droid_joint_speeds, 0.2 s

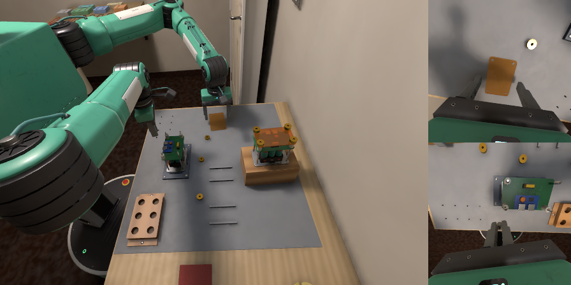R joints 99 -2 -100 111 -85 77 84, 358 130 108, 0 0 -100, 45 -89 0, 11. L joints 90 60 -104 110 86 -78 -20, 530 326 36, -2 0 -100, -94 -34 2, 80. Torso joints 578. Base. Camera 707 -286 592, -21 63 -75, 97 24 -7

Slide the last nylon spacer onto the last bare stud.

[0.15, 0.38, 0.18, -0.06, 0.23, 0.19, -0.50, 1.00, 0.00, 0.00, 0.00, 0.00, 0.00, 0.00, 0.00, 0.27, 0.000, 0.000, 0.000, 0.00]
